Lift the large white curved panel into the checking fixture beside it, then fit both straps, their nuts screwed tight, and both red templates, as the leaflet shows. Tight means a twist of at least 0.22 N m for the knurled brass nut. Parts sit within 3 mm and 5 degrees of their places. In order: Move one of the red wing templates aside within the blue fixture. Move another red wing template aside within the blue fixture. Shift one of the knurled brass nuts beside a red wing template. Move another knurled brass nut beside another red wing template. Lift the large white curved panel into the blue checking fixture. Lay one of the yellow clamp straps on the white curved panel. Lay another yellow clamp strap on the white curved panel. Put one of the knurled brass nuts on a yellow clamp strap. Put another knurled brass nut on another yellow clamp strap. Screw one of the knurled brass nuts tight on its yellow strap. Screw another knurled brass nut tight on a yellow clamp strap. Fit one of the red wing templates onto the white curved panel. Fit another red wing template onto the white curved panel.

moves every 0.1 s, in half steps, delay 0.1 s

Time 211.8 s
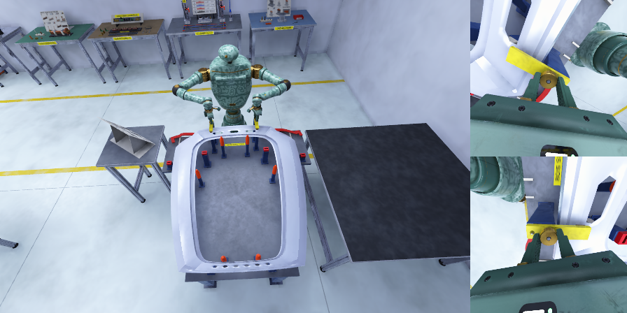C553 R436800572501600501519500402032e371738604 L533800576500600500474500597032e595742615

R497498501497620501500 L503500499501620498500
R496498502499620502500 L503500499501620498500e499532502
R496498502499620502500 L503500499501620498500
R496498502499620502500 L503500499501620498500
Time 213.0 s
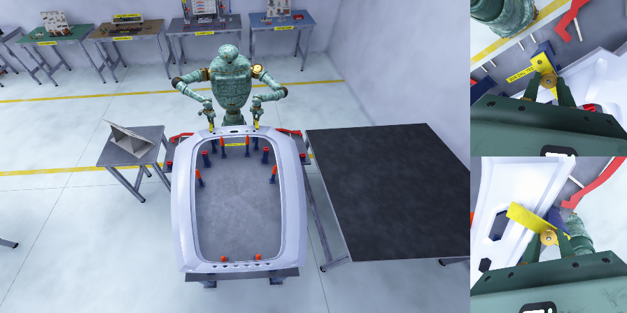C553 R436800572500600500434500575032e375721604 L534800576500600501571501430032e592760616

R501498503498572499500 L501500498500572500500
hold
R501498503500504500500
hold
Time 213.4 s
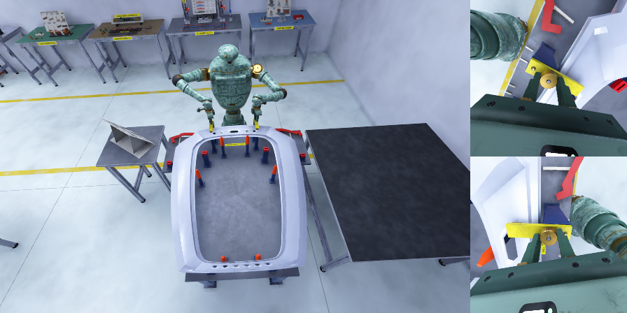C553 R436800572500600500471500596032e377716604 L534800576500600500536500407032e591764616

hold
R502496501500498500514 L501500498500500500514
hold
L500500500
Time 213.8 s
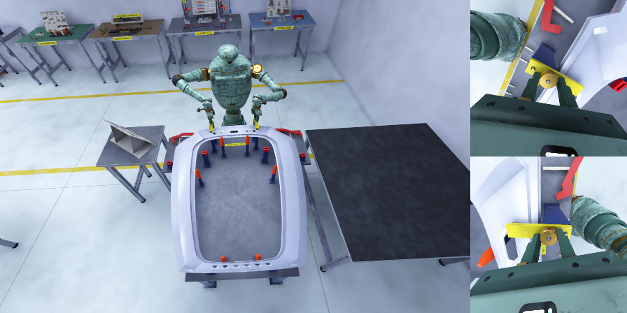C553 R436800572500600500472500596046e377716604 L534800576500600500535500406046e591764616

hold
R499500502500492500500 L498498503500492500500
R499500502500456500500 L499498502500454500500
R499500502500416500500 L500500500498414499500e507484500
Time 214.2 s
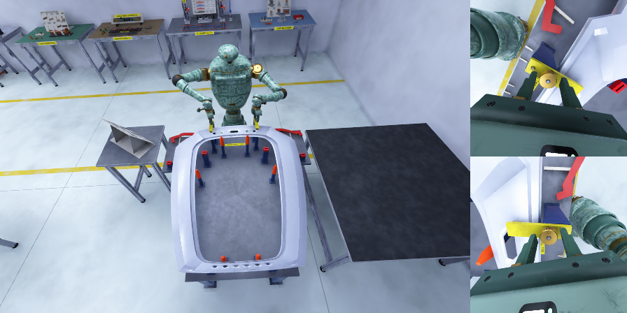C553 R436800572500600500466500594046e377716604 L534800576500600501541501409046e591764616

R499500502500394500500 L500498500498394499500
R500500500502390501500 L499498502499392502500
R500500500502390501500 L501498503499392502500
R500500500502390501500 L502500501500390500500
